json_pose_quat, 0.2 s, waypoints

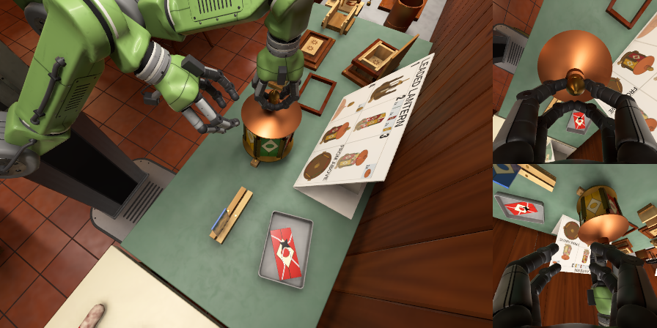R 513 199 313, 56 32 -77, -50 87 0, 47, tips 18 -32 147, 18 32 146, -18 31 147, -18 -31 147. L 570 319 252, 0 0 -100, 88 48 0, 20, tips 19 19 146, 18 -17 145, -18 -6 141, -18 5 141. Base. Camera 693 -46 703, -21 37 -91, 88 47 -1
{"right": {"position": [0.513, 0.199, 0.313], "rotation": [0.330, -0.242, 0.908, 0.090], "gripper": 0.047, "thumb": [0.018, -0.032, 0.147], "index": [0.018, 0.032, 0.146], "middle": [-0.018, 0.031, 0.147], "ring": [-0.018, -0.031, 0.147]}, "left": {"position": [0.570, 0.319, 0.252], "rotation": [0.003, 0.509, 0.861, -0.001], "gripper": 0.020, "thumb": [0.019, 0.019, 0.146], "index": [0.018, -0.017, 0.145], "middle": [-0.018, -0.006, 0.141], "ring": [-0.018, 0.005, 0.141]}, "base": [0.000, 0.000, 0.000]}

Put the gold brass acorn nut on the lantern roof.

{"right": {"position": [0.512, 0.199, 0.313], "rotation": [0.335, -0.240, 0.907, 0.086], "gripper": 0.048, "thumb": [0.019, -0.033, 0.147]}, "left": {"position": [0.555, 0.318, 0.252], "rotation": [0.003, 0.841, 0.541, 0.000], "gripper": 0.005, "thumb": [0.018, 0.001, 0.138], "index": [0.018, 0.010, 0.132], "middle": [-0.018, 0.006, 0.136], "ring": [-0.018, -0.007, 0.136]}}
